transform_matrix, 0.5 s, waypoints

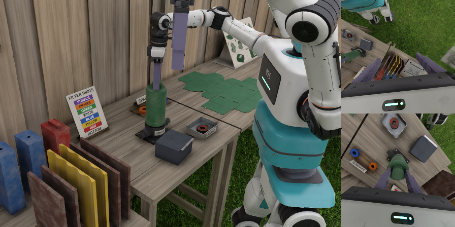R 500 -294 250, 0 0 -100, 6 100 0, 51. L 448 240 573, 0 0 -100, 0 100 0, 128. Base. Camera 477 962 822, -3 -87 -49, -100 0 6
right matrix: -0.998 0.061 0.005 0.500 0.061 0.998 0.000 -0.294 -0.005 0.001 -1.000 0.250; gripper: 0.051
left matrix: -1.000 0.000 0.001 0.448 0.000 1.000 0.000 0.240 -0.001 0.000 -1.000 0.573; gripper: 0.128
base: 0.000 0.000 0.000

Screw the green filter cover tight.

right matrix: -0.932 0.361 0.004 0.500 0.361 0.932 0.000 -0.294 -0.004 0.001 -1.000 0.250; gripper: 0.031
